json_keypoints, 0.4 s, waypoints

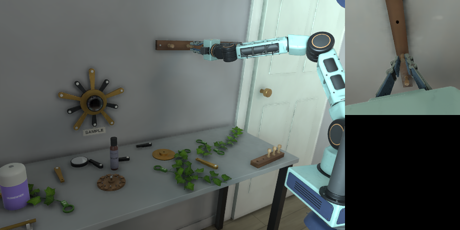R 761 323 538, 96 27 1, 4 -11 -99, 18. Base. Camera -587 801 635, 91 -26 -32, -25 -97 5
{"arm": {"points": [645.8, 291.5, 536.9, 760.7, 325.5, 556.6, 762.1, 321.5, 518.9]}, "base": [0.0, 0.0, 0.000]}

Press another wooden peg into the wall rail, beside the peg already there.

{"arm": {"points": [656.2, 294.2, 537.1, 771.5, 327.1, 548.1, 772.2, 325.0, 528.1]}, "base": [0.1, 0.0, 0.000]}
